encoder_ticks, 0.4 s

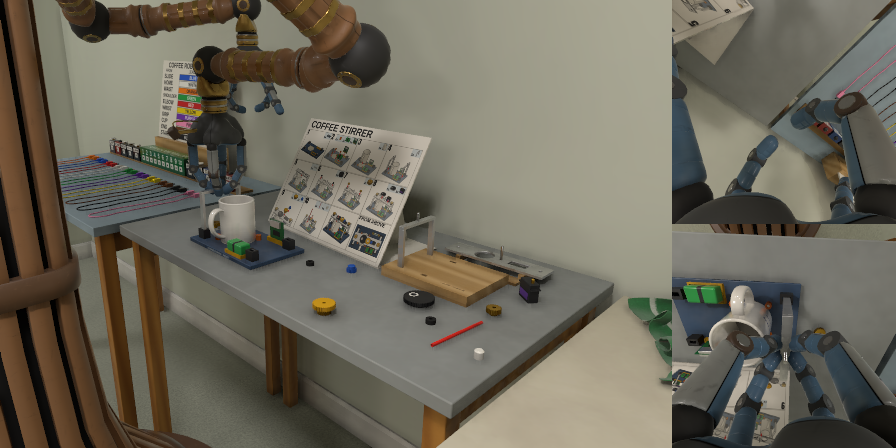R joints 17 55 -107 113 51 -90 54, 399 107 127, 1 0 -100, 68 74 1, 13, tips 0 -15 178, 17 4 178, 2 18 178, -14 -3 177. L joints 60 65 -89 108 66 -98 43, 636 306 270, 0 0 -100, -100 6 0, 30, tips 0 25 163, 146 0 158, 0 -25 163, -143 0 160. Torso joints 522. Base. Camera -281 -1000 452, 66 68 -31, 72 -69 1
2239,2679,834,3330,2631,1025,2659,13,0,-15,178,17,4,178,2,18,178,-14,-3,177,2734,2789,1034,3278,2803,932,2535,30,0,25,163,146,0,158,0,-25,163,-143,0,160,522,0,0,2048

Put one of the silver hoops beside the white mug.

2241,2673,826,3319,2622,1034,2655,0,3,1,168,-2,-11,166,-10,-1,166,0,11,169,2733,2789,1034,3278,2803,932,2535,31,0,25,163,146,0,157,0,-25,163,-147,0,156,522,0,0,2048
